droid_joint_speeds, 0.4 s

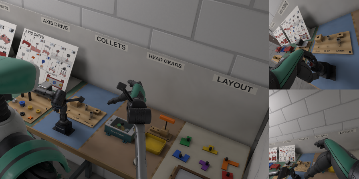R joints 54 57 -33 124 -93 46 -123, 431 -43 483, -4 85 -52, 94 21 27, 96, tips 15 -12 123, 21 106 124, 4 106 125, -13 107 122, -28 104 102. L joints 46 71 -71 118 31 -90 114, 404 362 94, 1 1 -100, -46 -89 -1, 34, tips 15 -21 125, 24 -72 126, 6 -70 126, -10 -40 66, -21 -39 60. Torso joints 394. Base. Camera -179 -760 1148, 57 60 -57, 77 -63 10

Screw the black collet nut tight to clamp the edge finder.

[0.00, 0.00, 0.00, 0.01, -0.01, 0.00, 0.01, 0.00, 0.000, 0.000, 0.000, 0.000, 0.000, 0.000, 0.000, 0.000, 0.000, 0.000, 0.000, 0.000, 0.000, 0.000, 0.000, -0.05, 0.23, -0.04, 0.13, -0.11, 0.47, -0.41, 0.82, 0.003, -0.020, -0.006, -0.001, 0.011, -0.003, 0.000, 0.004, -0.003, 0.000, 0.000, -0.010, 0.002, 0.000, -0.009, 0.000, 0.000, 0.000, 0.000]
